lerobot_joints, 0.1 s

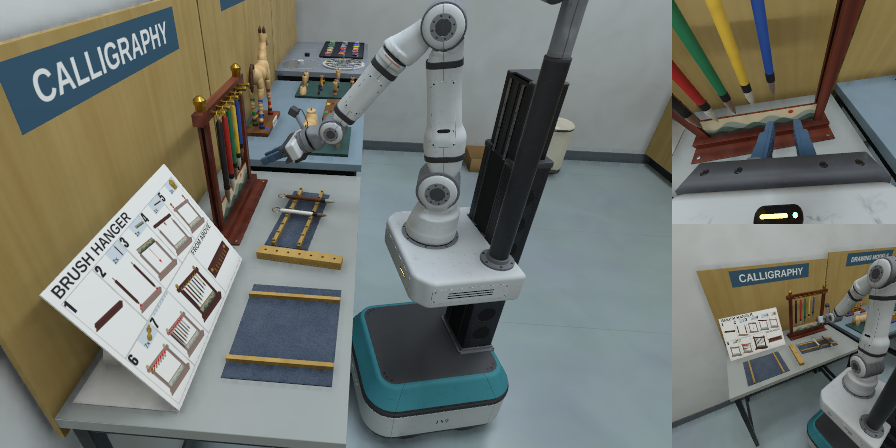R joints 23 2 142 -5 -24 1, 517 -190 154, 82 -31 -49, -34 -94 3, 26. Torso joints 328. Base. Camera 507 957 687, -14 -82 -56, -99 16 2
{"j1.pos": 23.5, "j2.pos": 1.7, "j3.pos": 141.8, "j4.pos": -5.0, "j5.pos": -24.4, "j6.pos": 1.4, "grip.pos": 24, "t1.pos": 328.1, "forward.pos": 0.0, "left.pos": 0.0, "turn_left.pos": 0.0}

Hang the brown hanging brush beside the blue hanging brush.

{"j1.pos": 23.2, "j2.pos": 1.9, "j3.pos": 139.8, "j4.pos": -1.1, "j5.pos": -12.9, "j6.pos": -2.2, "grip.pos": 24, "t1.pos": 328.1, "forward.pos": 0.1, "left.pos": 0.0, "turn_left.pos": 0.0}
